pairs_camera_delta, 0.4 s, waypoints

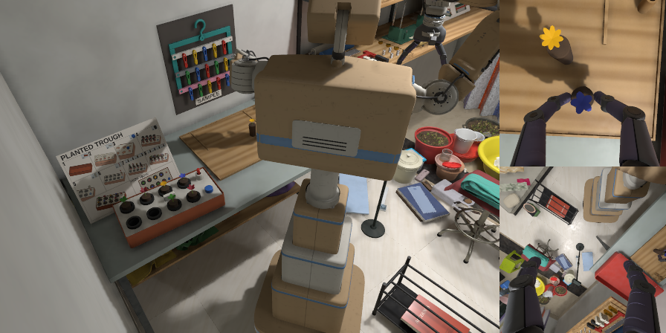R 580 -336 1241, 5 75 66, -95 -17 27, 126, tips 0 -74 146, 0 74 147. L 90 -188 1794, -14 56 82, 77 -45 45, 34, tips 0 25 146, 0 -25 147. Base. Camera 1127, -5 -75 -66

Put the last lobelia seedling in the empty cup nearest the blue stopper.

R: position x=+0 y=+0 z=+0 | L: position x=-6 y=-25 z=-23 rotation rx=-0.1 ry=-0.7 rz=-0.7 grip=-18 thumb thumb_x=+0 thumb_y=-14 thumb_z=-5 index index_x=+0 index_y=+21 index_z=-8 | base forward=+0 left=+0 turn_left=+0.0
